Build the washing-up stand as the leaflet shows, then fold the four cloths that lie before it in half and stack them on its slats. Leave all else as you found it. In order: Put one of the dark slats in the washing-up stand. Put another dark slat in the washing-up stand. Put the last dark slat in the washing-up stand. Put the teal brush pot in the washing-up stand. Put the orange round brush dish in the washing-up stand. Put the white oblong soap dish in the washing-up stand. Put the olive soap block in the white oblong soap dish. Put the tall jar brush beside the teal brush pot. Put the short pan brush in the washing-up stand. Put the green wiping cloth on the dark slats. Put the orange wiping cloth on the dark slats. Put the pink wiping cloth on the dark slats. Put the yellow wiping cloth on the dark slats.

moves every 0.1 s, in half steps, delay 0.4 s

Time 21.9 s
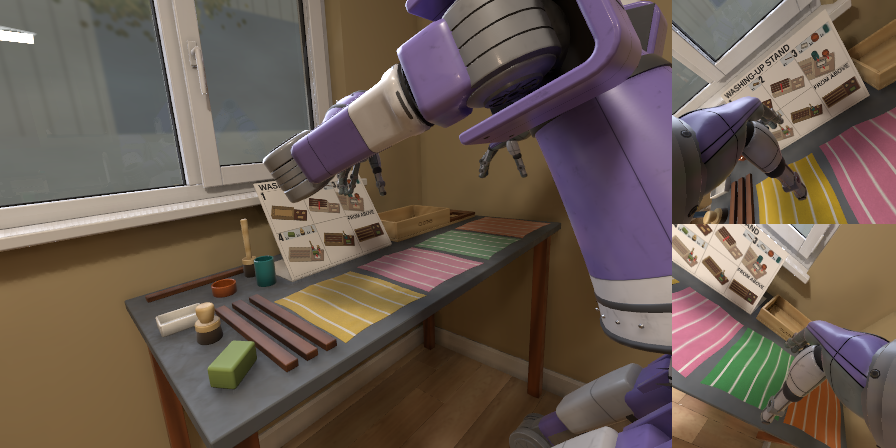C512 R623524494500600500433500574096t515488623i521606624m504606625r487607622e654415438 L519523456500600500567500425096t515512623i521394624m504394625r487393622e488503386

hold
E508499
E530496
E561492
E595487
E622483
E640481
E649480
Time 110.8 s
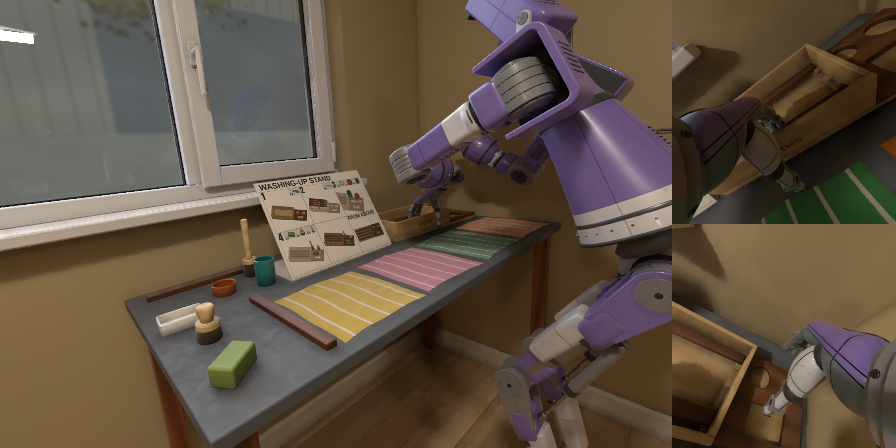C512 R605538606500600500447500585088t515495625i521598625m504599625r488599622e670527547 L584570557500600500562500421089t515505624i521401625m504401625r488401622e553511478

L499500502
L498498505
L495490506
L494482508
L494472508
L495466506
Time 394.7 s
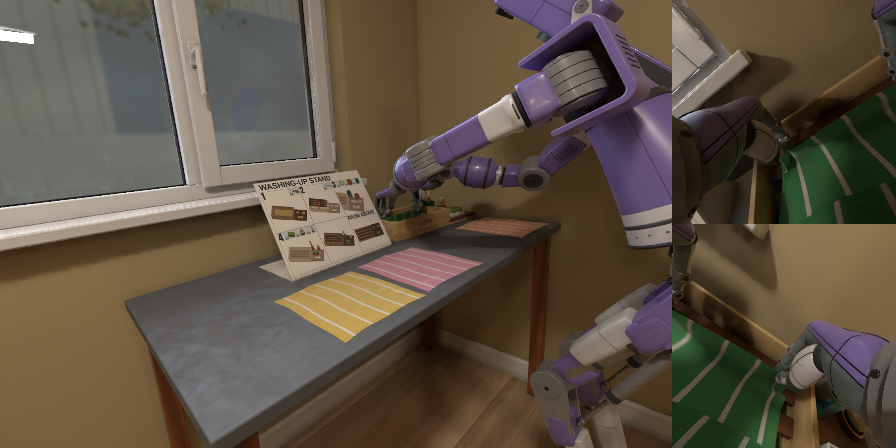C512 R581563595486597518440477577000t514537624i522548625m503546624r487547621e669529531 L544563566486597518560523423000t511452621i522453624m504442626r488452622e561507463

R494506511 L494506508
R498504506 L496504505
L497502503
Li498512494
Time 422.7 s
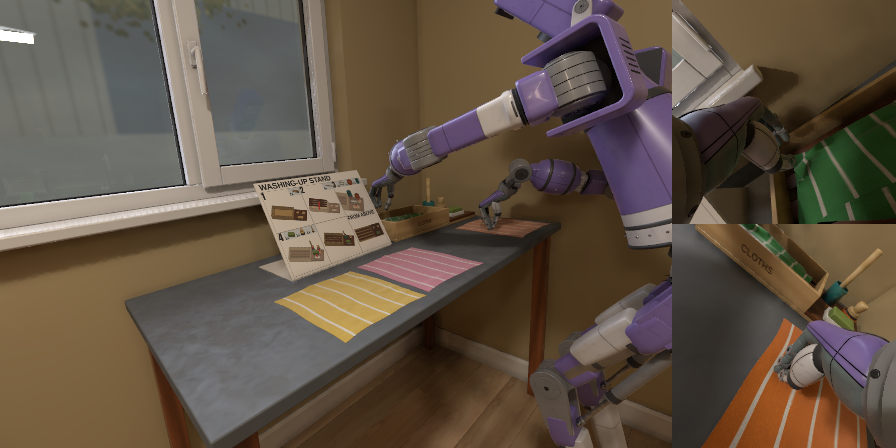C512 R641577549505600494434508574000t513544622i522550626m503551625r488551622e726539512 L543552566490599513561517423024t515472624i521434625m504433625r488433622e560501465

Rt504525488i497483492m501491496
Ri495487494
Rt504519490i496491495m502492496
Rt505518491i499487494
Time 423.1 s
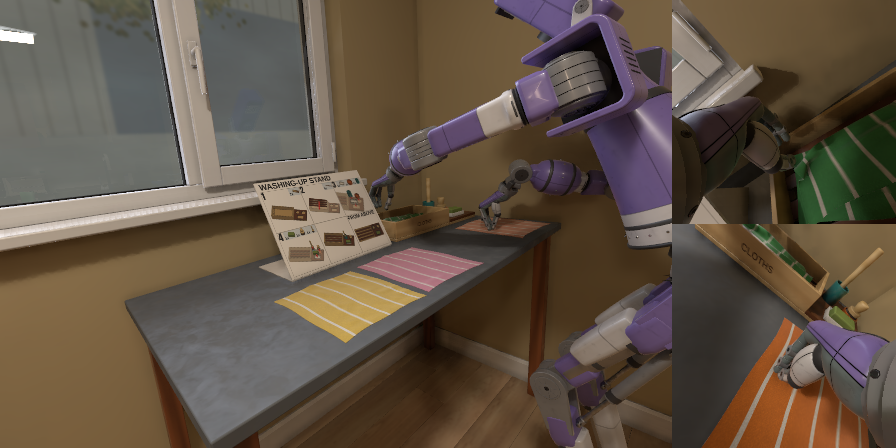C512 R641578549505600494434508574000t513546622i523549625m503550625r487549622e726540512 L543552566490599513561517423024t515472624i521434625m504433625r488433622e560501465

Rt507519491i500485493
Ri501486493
R498504499
R495504496
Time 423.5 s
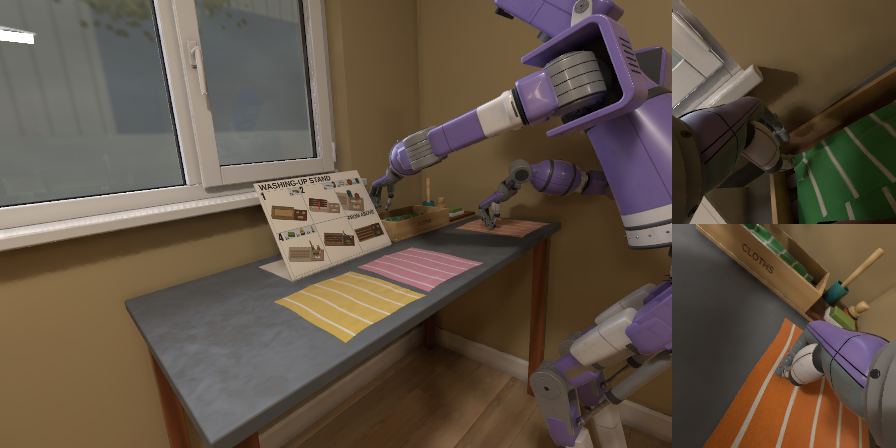C512 R641578548505600494434508574000t511551620i518547624m501551625r488547622e726540512 L543552566490599513561517423024t515472624i521434625m504433625r488433622e560501465

R491502492i498487494
R483502483
R473504476
R465504470m502490495
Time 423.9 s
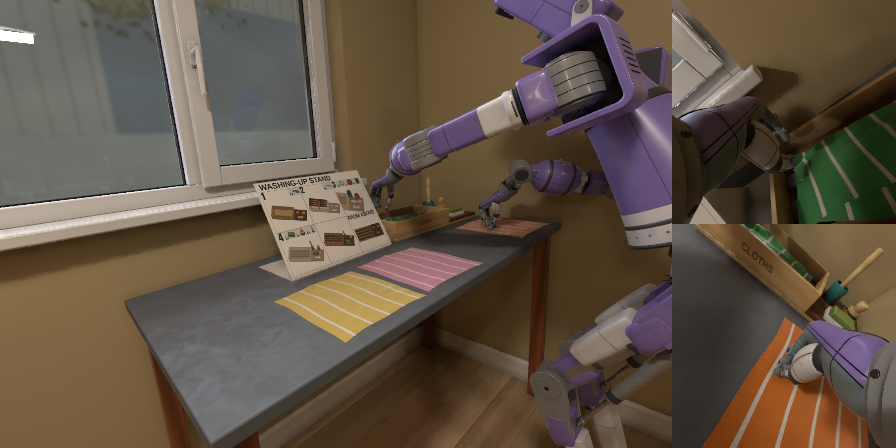C512 R641578549505600494434508574000t513552621i521545624m503551625r488547622e726540512 L543552566490599513561517423024t515472624i521434625m504433625r488433622e560501465

R459502462
R456502459
R453504460
R456504459
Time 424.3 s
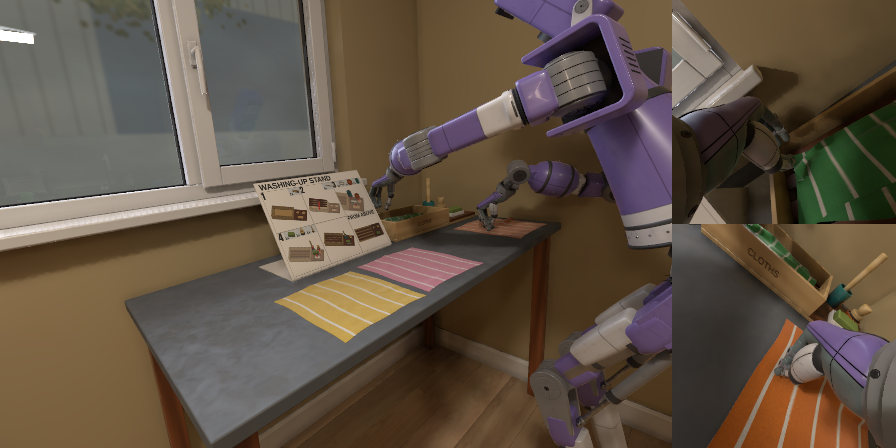C512 R637578545506600494434508574000t512552621i520546624m503551626r488547622e723541511 L543552566489599513561517423024t515472624i521434625m504433625r488433622e560501465

R457502461
R456502459
R457502461
R457502461
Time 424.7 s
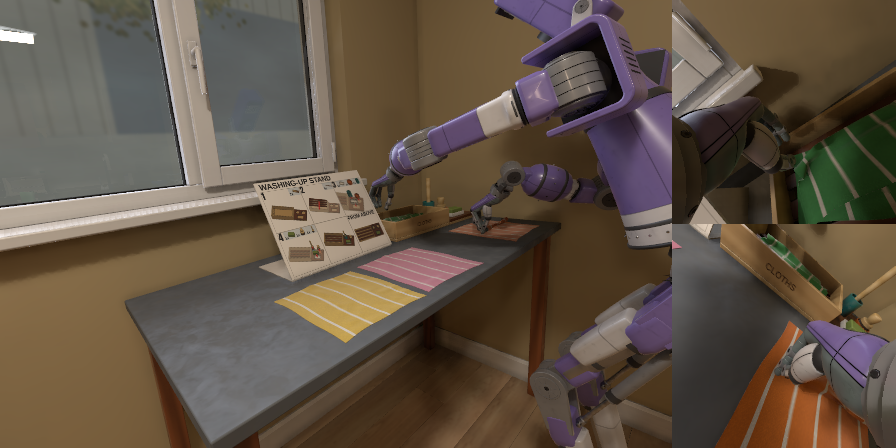C512 R629578538505600494434508574000t512552621i520546624m503551625r488547622e714546508 L543552566489599513561517423024t515472624i521434625m504433625r488433622e560501465

R456502462
R456502462
R456502459
R456502459e459504487
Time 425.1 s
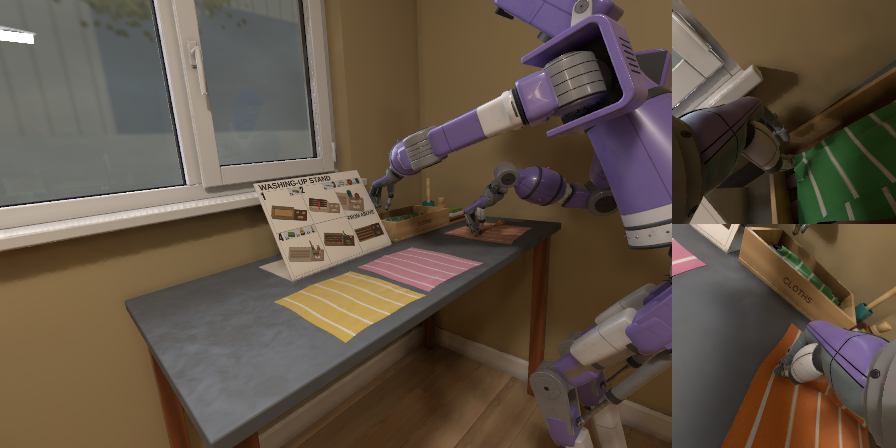C512 R619578529506600494434508574000t512552621i520546624m502551626r488547622e705549505 L543552566489599513561517423024t515472624i521434625m504433625r488433622e560501465

R457502461e461502491
R458502463e462498500
R456502462e461496504
R456502462e460496499
